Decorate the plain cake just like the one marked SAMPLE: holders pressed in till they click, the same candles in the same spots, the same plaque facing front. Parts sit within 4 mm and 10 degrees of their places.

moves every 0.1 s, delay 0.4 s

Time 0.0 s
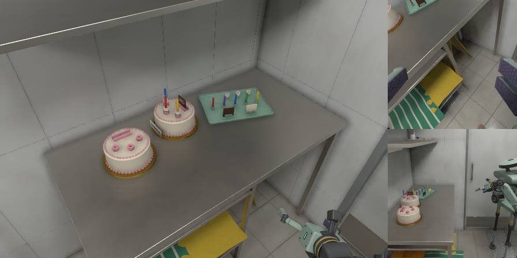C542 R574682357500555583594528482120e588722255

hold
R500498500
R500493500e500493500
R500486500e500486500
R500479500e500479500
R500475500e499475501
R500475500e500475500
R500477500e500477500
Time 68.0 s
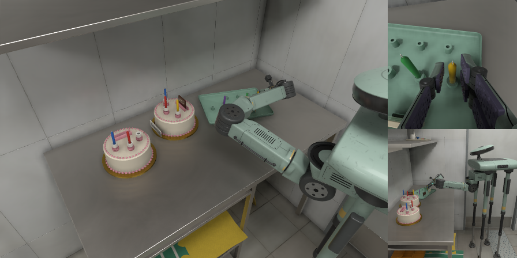C542 R580712552471562573593500537024e530668448

hold
hold
hold
hold
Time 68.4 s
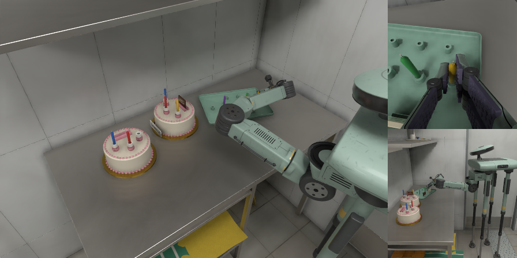C542 R580712552471562573593500537009e530668448

hold
R500493500
R500485500
R500479500
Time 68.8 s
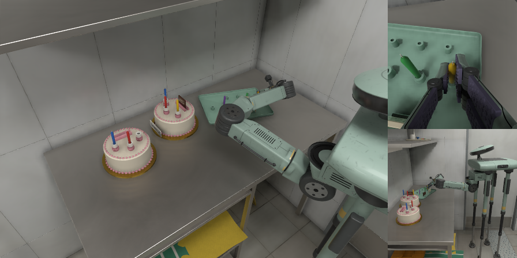C542 R580712552471562573593500537008e530668448

R499477499
R493474491
R486473482500499500500
R478476472500497499500
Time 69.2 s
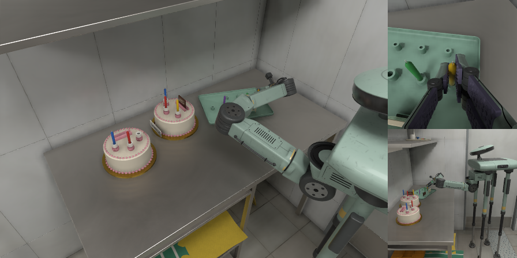C542 R580708552471562573593500537008e530666448

R471480465500496500500e483487462
R466484463500495500500
R463486463499494500500
R462489465499493500500
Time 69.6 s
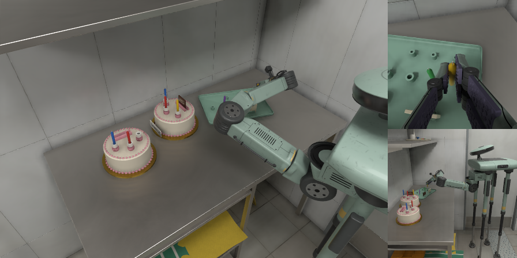C542 R574695544470562572592500539008e526660439

R461490465500492500500
R460490464500493500500
R459490465499493500500
R458491467499493500500
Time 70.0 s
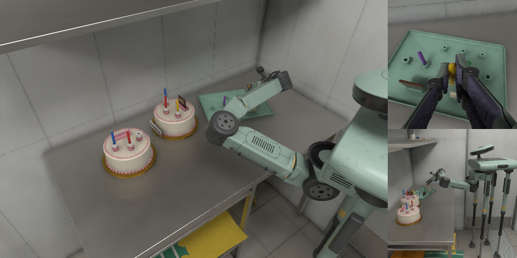C542 R561689530465562570589500545008e520658425

R458492468500493500500
R457491468500493500500
R457491468499492500500
R456492469499492500500
